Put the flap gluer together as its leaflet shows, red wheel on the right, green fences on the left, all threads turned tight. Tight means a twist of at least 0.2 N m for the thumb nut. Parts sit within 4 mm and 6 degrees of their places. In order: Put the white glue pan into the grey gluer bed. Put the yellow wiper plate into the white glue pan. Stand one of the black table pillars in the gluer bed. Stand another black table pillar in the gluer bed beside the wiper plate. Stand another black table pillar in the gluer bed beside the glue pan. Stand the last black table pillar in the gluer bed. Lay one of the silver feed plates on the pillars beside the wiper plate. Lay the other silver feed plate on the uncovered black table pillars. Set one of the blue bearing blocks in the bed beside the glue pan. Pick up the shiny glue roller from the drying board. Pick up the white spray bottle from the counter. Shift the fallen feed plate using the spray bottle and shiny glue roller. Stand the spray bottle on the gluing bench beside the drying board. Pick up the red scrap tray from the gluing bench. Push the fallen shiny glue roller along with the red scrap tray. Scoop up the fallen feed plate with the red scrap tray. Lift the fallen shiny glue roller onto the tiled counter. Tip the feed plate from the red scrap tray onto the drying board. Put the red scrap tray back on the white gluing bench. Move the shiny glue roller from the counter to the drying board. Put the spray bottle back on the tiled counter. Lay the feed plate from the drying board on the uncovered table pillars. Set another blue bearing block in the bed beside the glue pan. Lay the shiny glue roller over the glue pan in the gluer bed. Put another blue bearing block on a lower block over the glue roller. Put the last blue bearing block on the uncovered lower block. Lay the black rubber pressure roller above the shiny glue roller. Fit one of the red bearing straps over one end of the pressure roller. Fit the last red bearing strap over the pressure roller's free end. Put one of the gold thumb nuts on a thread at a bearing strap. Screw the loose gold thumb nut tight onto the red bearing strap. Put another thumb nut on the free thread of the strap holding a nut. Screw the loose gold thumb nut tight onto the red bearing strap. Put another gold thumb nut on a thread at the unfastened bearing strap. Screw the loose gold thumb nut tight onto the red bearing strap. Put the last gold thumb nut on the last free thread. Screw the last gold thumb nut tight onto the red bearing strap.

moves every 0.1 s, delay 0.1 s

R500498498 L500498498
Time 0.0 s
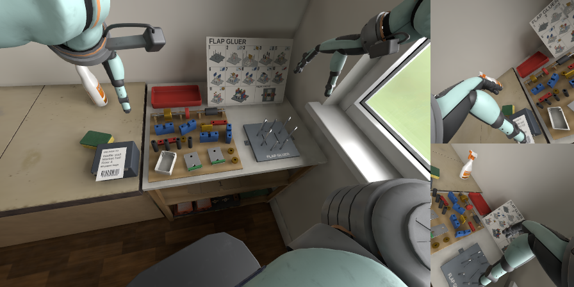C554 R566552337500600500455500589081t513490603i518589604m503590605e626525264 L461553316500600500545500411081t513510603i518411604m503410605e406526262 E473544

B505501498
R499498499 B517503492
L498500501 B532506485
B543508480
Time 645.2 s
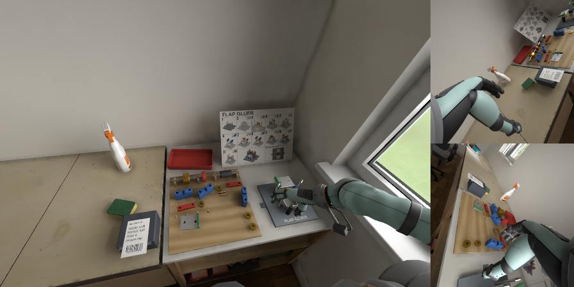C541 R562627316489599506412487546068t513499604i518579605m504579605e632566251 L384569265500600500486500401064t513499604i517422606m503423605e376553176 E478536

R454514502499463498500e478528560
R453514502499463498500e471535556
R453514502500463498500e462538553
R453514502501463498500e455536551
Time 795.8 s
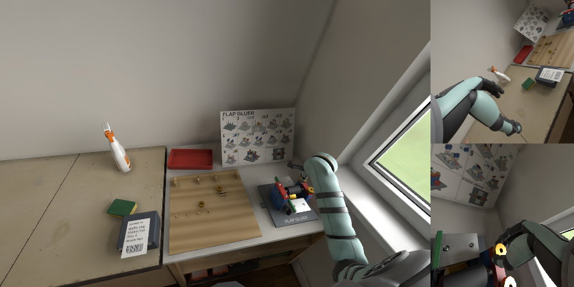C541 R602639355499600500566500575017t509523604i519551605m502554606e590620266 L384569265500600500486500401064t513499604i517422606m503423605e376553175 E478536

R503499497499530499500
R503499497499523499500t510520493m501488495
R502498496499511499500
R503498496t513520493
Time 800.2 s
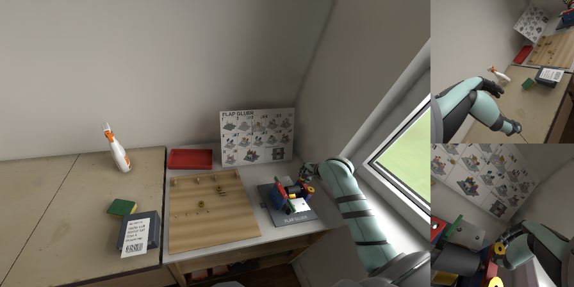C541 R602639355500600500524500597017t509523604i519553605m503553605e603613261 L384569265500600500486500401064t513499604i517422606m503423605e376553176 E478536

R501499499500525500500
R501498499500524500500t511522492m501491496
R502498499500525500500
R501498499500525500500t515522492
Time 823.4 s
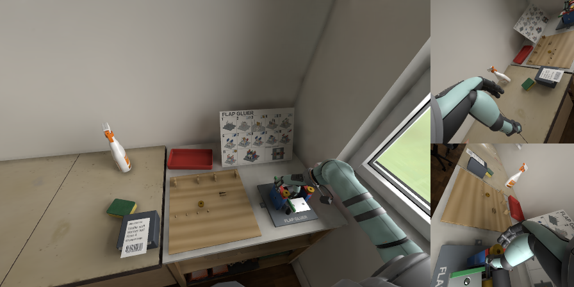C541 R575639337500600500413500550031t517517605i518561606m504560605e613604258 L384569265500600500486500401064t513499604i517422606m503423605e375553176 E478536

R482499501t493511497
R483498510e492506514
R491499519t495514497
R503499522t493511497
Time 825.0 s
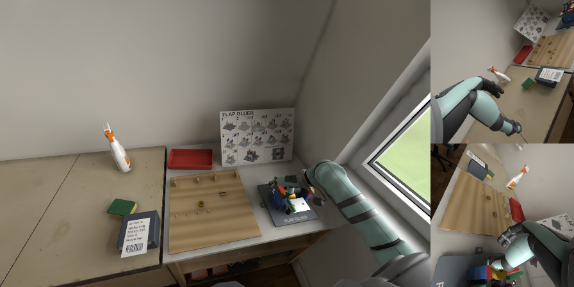C541 R569639337500600500413500549032t517516605i518561606m504560605e612606260 L384569265500600500486500401064t513499604i517422606m503423605e376553176 E478536

R501499508t494502500
Rt493500500
Rt493499500
Rt493498500
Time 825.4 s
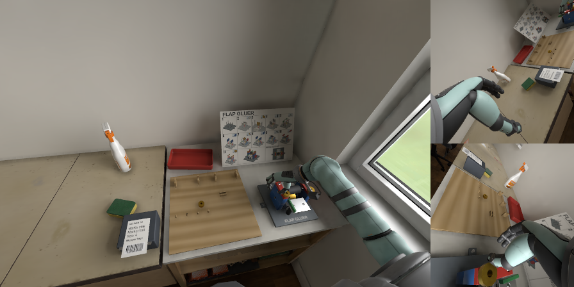C541 R568639341500600500413500549027t517521604i518561606m504560605e611605264 L384569265500600500486500401064t513499604i517422606m503423605e376553175 E478536

Rt494497500
Rt495496501
Rt496495501
Rt496494501
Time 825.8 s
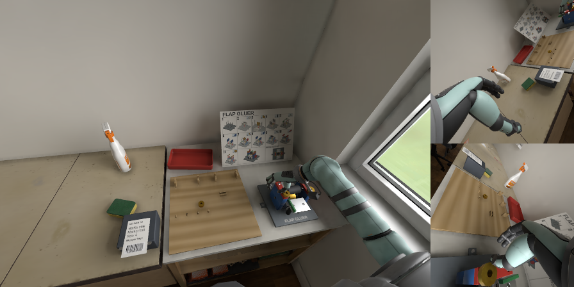C541 R568639341500600500413500549026t512521604i518561606m504560605e611605264 L384569265500600500486500401064t513499604i517422606m503423605e376553175 E478536

Rt497494500
Rt498494500
hold
Rt499493500
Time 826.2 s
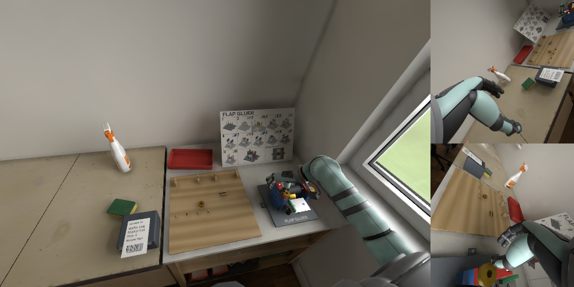C541 R568639341500600500413500549028t511520604i518561606m504560605e611605264 L384569265500600500486500401064t513499604i517422606m503423605e376553175 E478536

hold
Rt500492501
hold
Rt500492501
Rt500492501
Rt501491500
R503499499
R509499502
R517499505t501490501
R521500500
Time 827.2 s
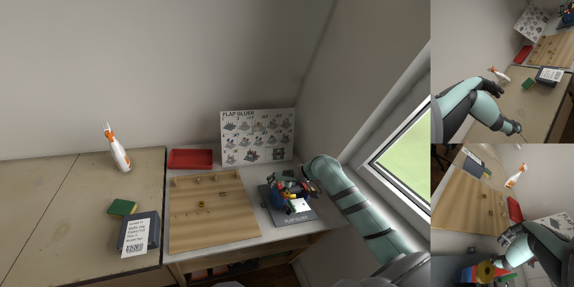C541 R570639342500600500413500549026t513521604i518561606m504560605e611605264 L384569265500600500486500401064t513499604i517422606m503423605e376553175 E478536

R520501491t500487501
R513500485
R505499482t503494500e502502484
R496499484t501503500
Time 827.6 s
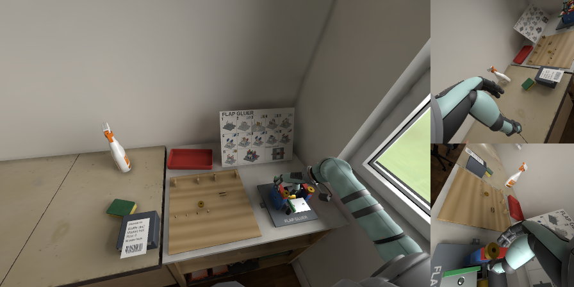C541 R576639339500600500413500549038t512510605i518561606m504560605e613603261 L384569265500600500486500401064t513499604i517422606m503423605e376553175 E478536

R488499488t501508500
R484499495t500508500
R483499503
R488498512t499504500
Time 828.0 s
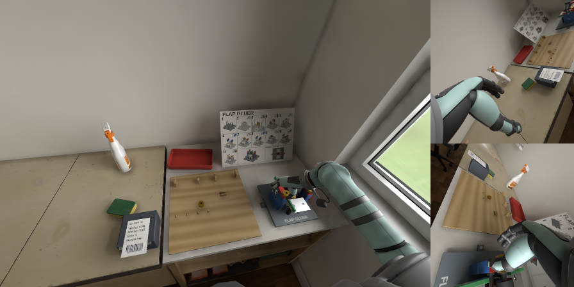C541 R571639335500600500413500549034t514514605i518561606m504560605e613605257 L384569265500600500486500401064t513499604i517422606m503423605e376553176 E478536

R496499518t498505499
R507499518t495504499
R517499514t492502499e499498509
R525500506t491497500e502498500
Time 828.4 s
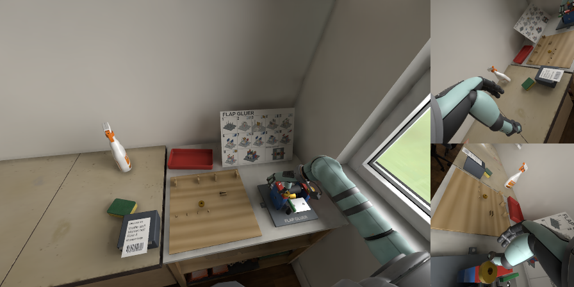C541 R570639342500600500413500549023t518525603i518561606m504560605e612605264 L384569265500600500486500401064t513499604i517422606m503423605e377553176 E478536

R528501496t493492501
R517500487t496490502
R501499481t500495501
R491499482t503498501m499494499
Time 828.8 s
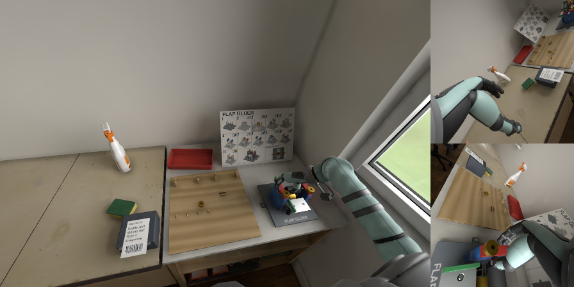C541 R577639339500600500413500549032t509518604i518561606m504564606e613604261 L384569265500600500486500401064t513499604i517422606m503423605e376553175 E478536

R487499487
R483499495t505503500m500499500
R482498503t503505500
R487498512t501506499m500501500
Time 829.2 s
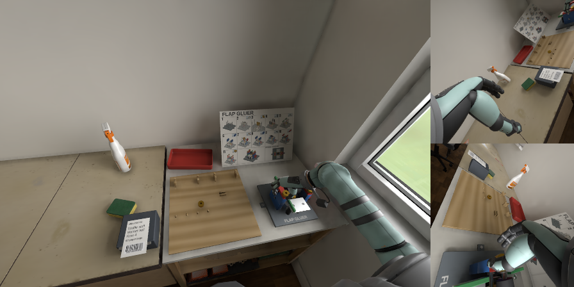C541 R571639335500600500413500549033t514514605i518561606m503560605e613605257 L384569265500600500486500401064t513499604i517422606m503423605e376553176 E478536

R496499519e493503519
R506499518t496504499
R516499513
R524500505t493497500
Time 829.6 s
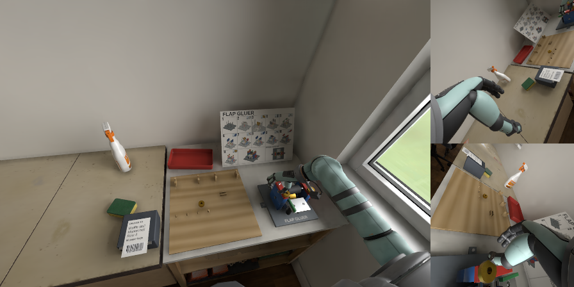C541 R570639342500600500413500549024t518524603i518561606m503561605e611605264 L384569265500600500486500401064t513499604i517422606m503423605e376553176 E478536

R528500496t493493501
R517500486t496490502
R500499481t499493501
R490499482t502497500
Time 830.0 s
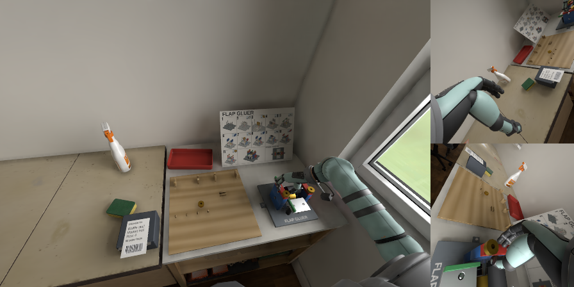C541 R577639339500600500413500549029t510519604i518561606m503561605e613603260 L384569265500600500486500401064t513499604i517422606m503423605e376553175 E478536

R486499487e497505491
R483499495t504503500e494506500
R482499504
R488498513t501505500
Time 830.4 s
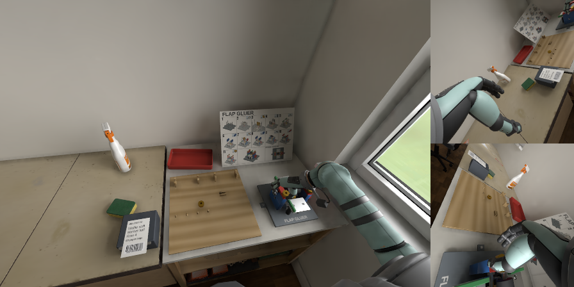C541 R571639335500600500413500549034t514514605i518561606m503561605e612605257 L384569265500600500486500401064t513499604i517422606m503423605e376553176 E478536

R496498518t499506500
R507499518
R517500513t493502500
R524500505t491498500
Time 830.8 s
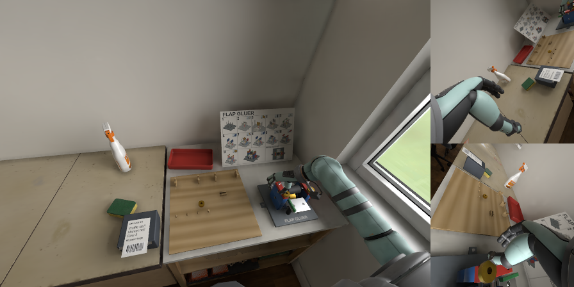C541 R570639342500600500413500549023t520525604i518561606m503561605e612605264 L384569265500600500486500401064t513499604i517422606m503423605e376553176 E478536

R528501497t489492501
R519501488t493487501
R502500481t496488501e501503483
R490499482t501495500e498505487
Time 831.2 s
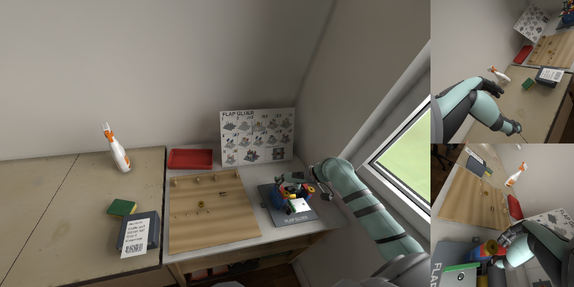C541 R577639339500600500413500549028t510520604i518561606m503561605e613603260 L384569265500600500486500401064t513499604i517422606m503423605e376553175 E478536

R486498487t503499500e498504492
R483499495t505502500
R482499504t504505500
R487498513t503507500
